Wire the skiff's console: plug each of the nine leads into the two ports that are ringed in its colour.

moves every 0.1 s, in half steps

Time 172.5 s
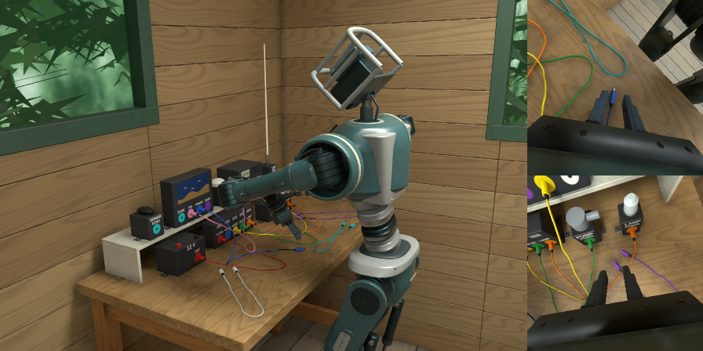C515 R540644743458587526554501584027e637578723 L526667661550587503506500400027e474602591

hold
hold
hold
L498502501
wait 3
L500508500
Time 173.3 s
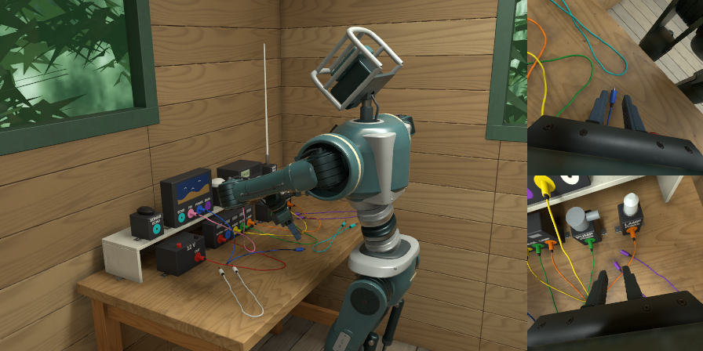C515 R540644743458587526554500584027e637578723 L526668661550587503506500400027e474602591

L500518500500498500500
L500532500500496500500
L500542500500496500500
L500546500
L499544498500498500500
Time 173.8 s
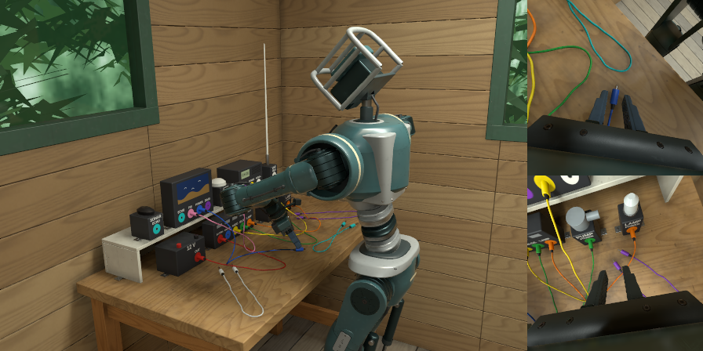C515 R540644743458587526554500584027e637578723 L526677661550587504508500400027e476607591

L497532499e507510503
L500518500500498500473
hold
L500504500
hold
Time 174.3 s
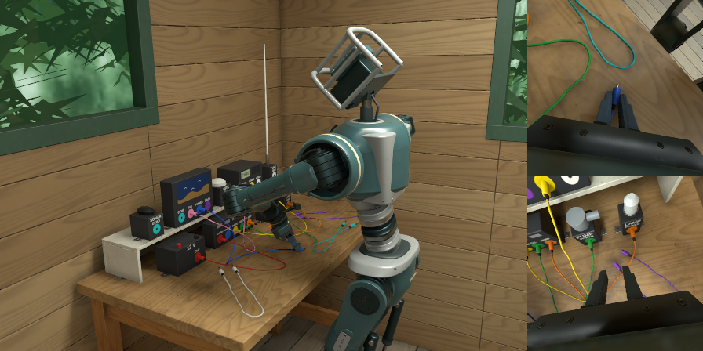C515 R540644743458587526554500584027e636578723 L526680661550587505509500400012e477609591

R500502500 L500502500
R497512502500494500500 L500494500
R492526503502486499500 L500484500500498500500
R487550506501474502500 L499468503500492500500
R481570508501462502500 L497458502500482500500
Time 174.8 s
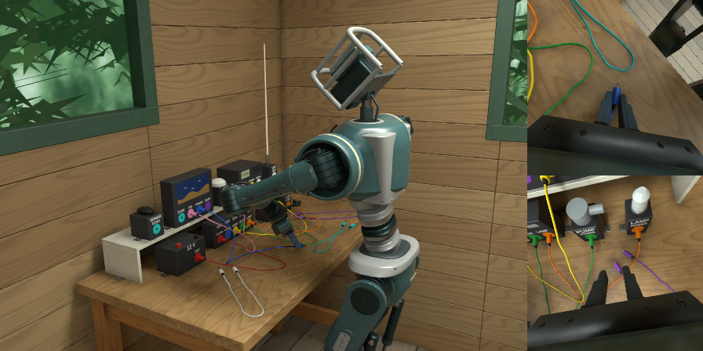C515 R538652744454586521542500591027e635578724 L526676661549587507513500401012e476607590

R479582509500456500500 L496458505500466500500
R480578506500456500500 L493464507500452500500
R484558505500466500500 L485474510499442498500e478480469
R492538505500478500500 L479484511499438498500
R497516502 L470494513500436500500
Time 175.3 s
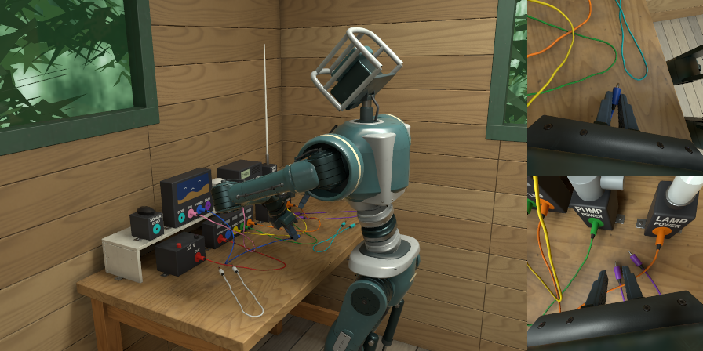C515 R534668746450587506514501599027e626583727 L522669663541587528557500418012e470602583

L465500513500434500500
L461502514500434500500
R500500500 L460502512500434500500
L460500512500434500500
L460500512500434500500
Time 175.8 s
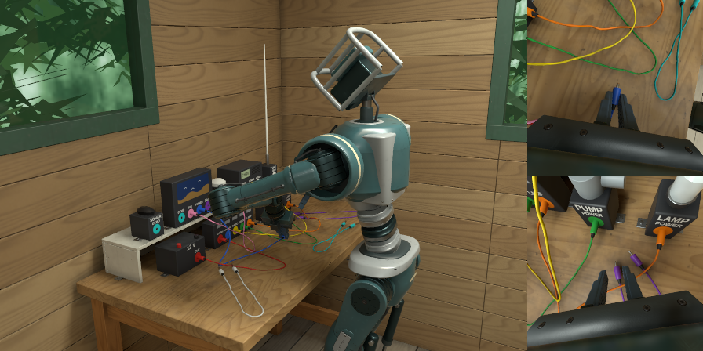C515 R534668746450587506513500599027e626583727 L512669667518587547593500463012e469604577

L459502510500434500500
R500500500500498500500 L456502510500432500500
L458502509500434500500
L459502507500434500500e515524509
L458500506500434500500
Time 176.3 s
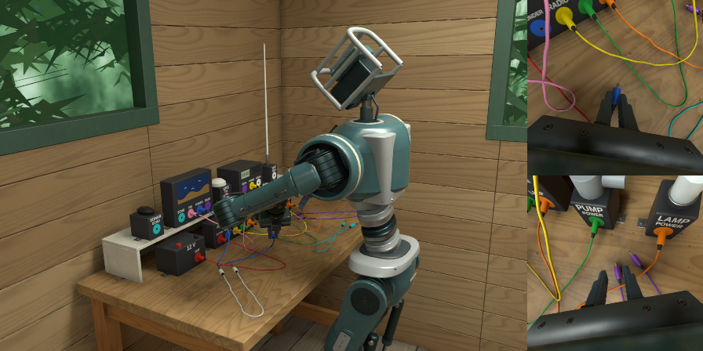C515 R534668746450587506513501599027e626583727 L501669669489587549598501521012e472611576

L458500506500432500500
L460502505500434500500
L457502507500436500500
L448504515500442500500e518510531
L437506524500450500500e516502535
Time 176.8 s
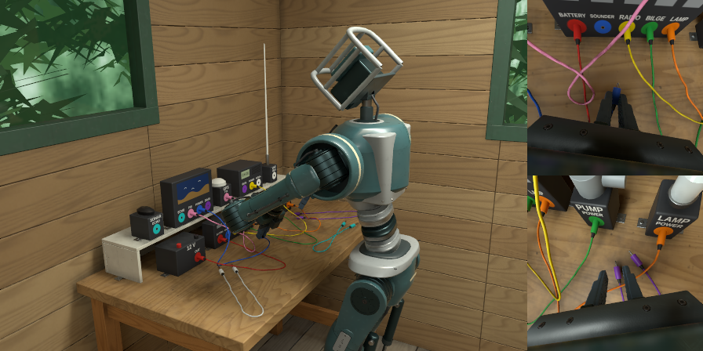C515 R535668746450587506513500599027e626583727 L489670671464587535571501570012e478617583

L423508539500460500500e514494539
L414514547500470500500
L419514548500480500500
L435514540500488500500
L458510527503494501500
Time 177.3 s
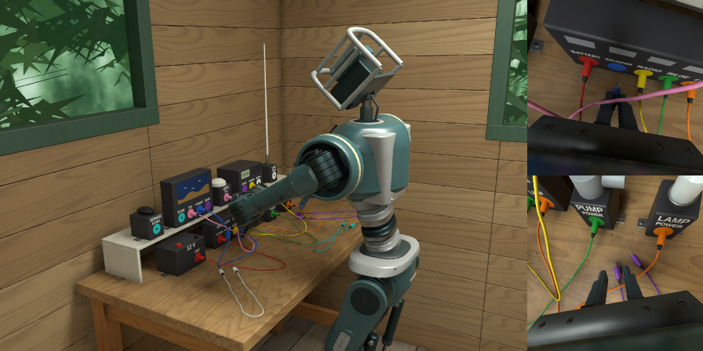C515 R534668746450587506513500599027e626583727 L469674682458587526554501584012e482615593

L477508515
L490504507
hold
hold
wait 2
L496498498500498500500
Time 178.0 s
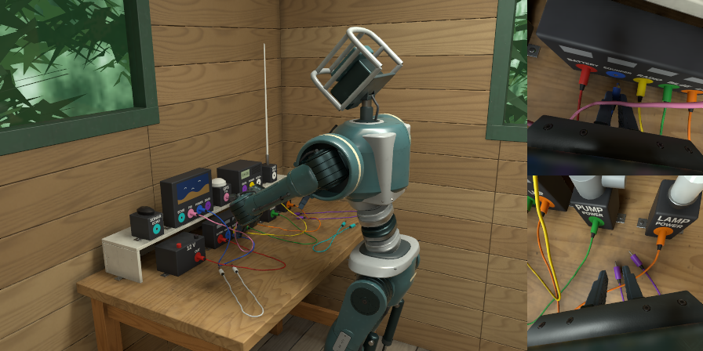C515 R535668746450587506513500599027e626583727 L467674683458586527554500584012e483615595

L490498495
L486498497
L487498502
L482498509
L475500514
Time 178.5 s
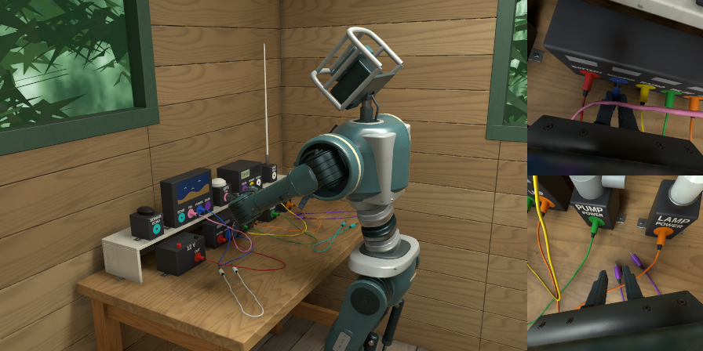C515 R535668746450587506513500599027e626583727 L464674683457586527553500585012e482615595

L472500516
L469498515500500500500
L471498514
hold
hold
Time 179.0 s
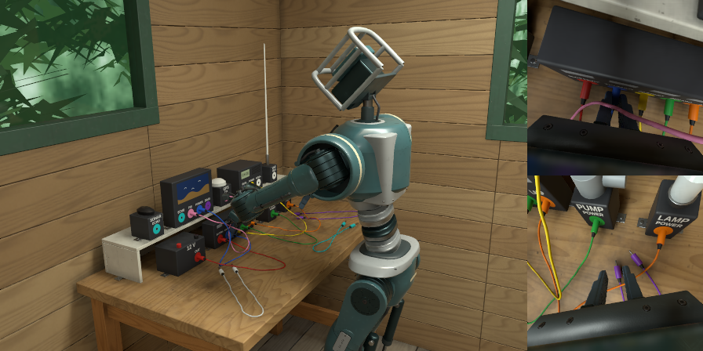C515 R535667745450586506513500599027e626583727 L462674685459588525553500585012e483614597

hold
hold
R497510502 L483498507
R497520502 L489498505e496494501
R497536502 L492498503
R499548503500502500500 L495498503
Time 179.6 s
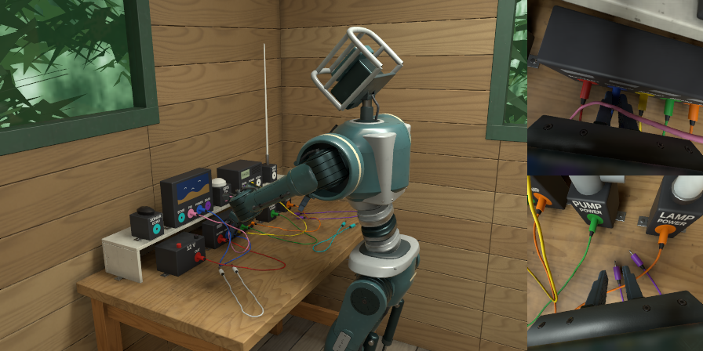C515 R534671746450587506513500599027e624584727 L462674685459587526553500585012e483613597

R498552501 L497498502
R498546501
R500532500
R502520499502500499473 L497498502501500502515
R501508502
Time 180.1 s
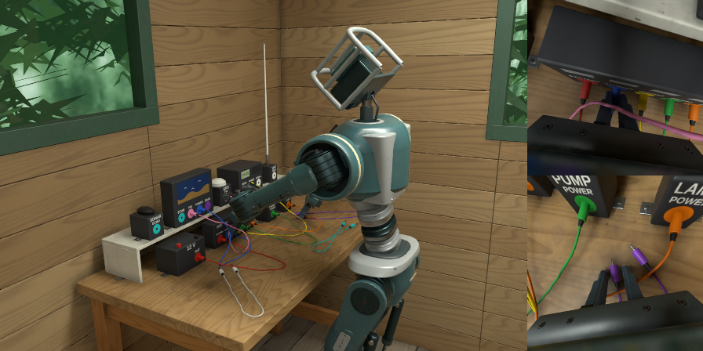C515 R534680746450586507513500599027e620587728 L462674685458587526553500585015e483613597

hold
hold
hold
hold
hold
R499500503 L505496497
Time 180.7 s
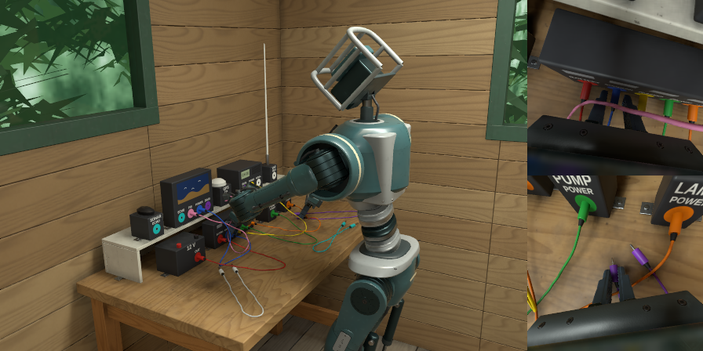C515 R534680746450586507513500599012e620587728 L461674685458587527553500585027e483613597

R501486502 L513490491
R501458502 L530476480
R502428499 L547464467
R505398497498502501500 L569454455
R509376496498504501500 L581450445e482498469
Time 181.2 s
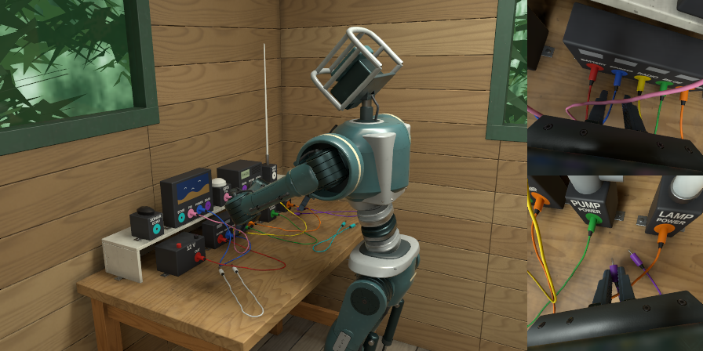C515 R535667746450587507514500599012e627583727 L471667678458587527553500585027e479614591

R513358494500504500500 L580450436e481496467
R514348493501504502500 L564454427e480498463
R514344493501504502500 L531462415e475498444
R514344493498506501500 L496472407e468492423
R513344491498506501500 L461480396e465486399
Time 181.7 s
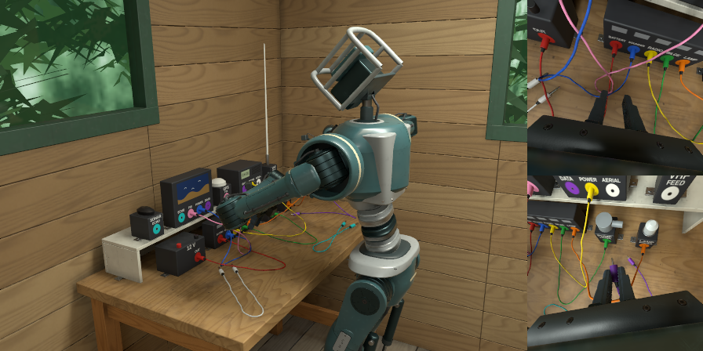C515 R539628744450586510519500598012e640576721 L484655659458586527553500585027e473613577

R512344490499504503500 L440484391e467478380
R510344482501502504500 L429486388e474472366
R505346475501500509500 L429488388e486464366
R499348465503498512500 L429488388498500501500e498460365
R496348457504496517500 L429486388e511454366
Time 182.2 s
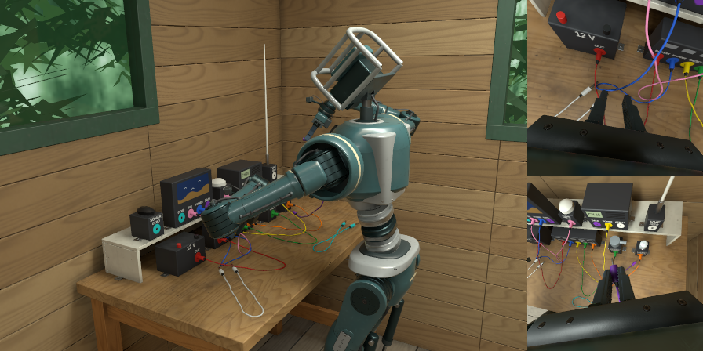C515 R541587739445582511520500598012e639574721 L467651630458587527553500585027e468605544

R493348452504496517500 L430486390e522448369
R493348452502496518500 L429488388
R493348452502494518500e455454515 L428486390500500500500
R494350451503494519500 L429488388
R493350449505496518500 L429486388
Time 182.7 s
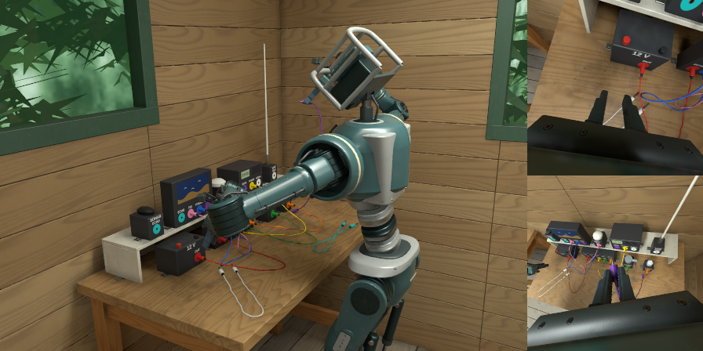C515 R539547726432572511516500599012e628563725 L449648601458587527553500585027e477590512

R490360444504496517500 L430486390
R481384434502496513500 L437488400
R470412422499496510500 L447490415
R458442403500496507500e448438486 L462492439
R448466391501496502500e449440481 L476496463
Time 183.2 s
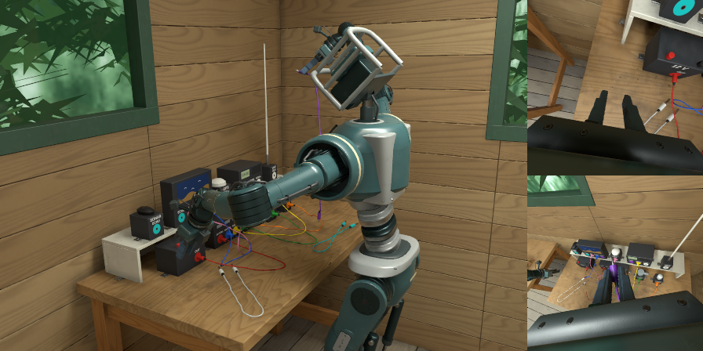C515 R533520707424564509513500599012e612546724 L434645577458587527553500585027e490579497

R443480384 L489500483
R441486381500496500500 L494500494
R441488381 L500500500500502500500
R443488384499496498500e434440457
R449488393e440444453
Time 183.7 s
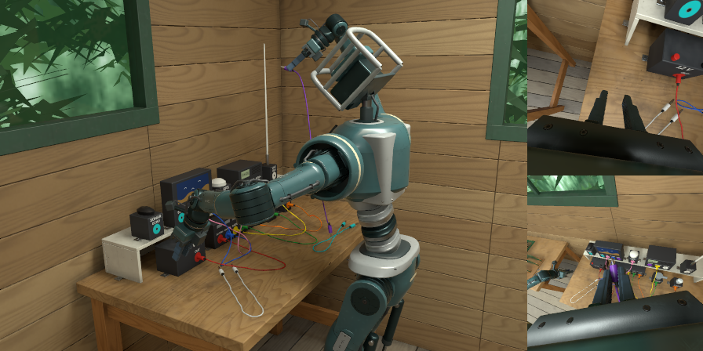C515 R518516676425565508510500599012e595530716 L433644575458587527554500584027e491579496

R456490407e449454455 L500500500
R469492434498498501500
R479494461
R492498484
hold
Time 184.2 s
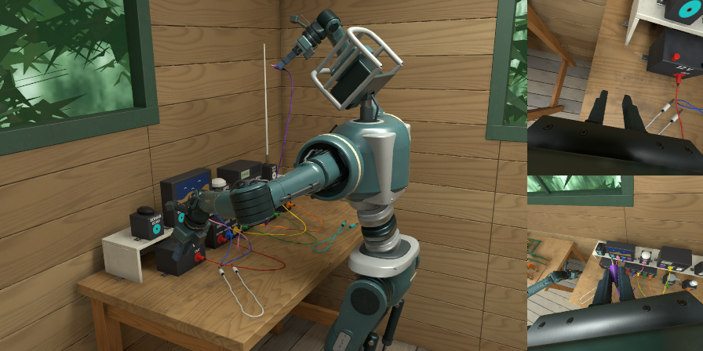C515 R511514661425565507509500600012e586523708 L433644575458587527554500584027e491579496

hold
R500500500
hold
hold
hold
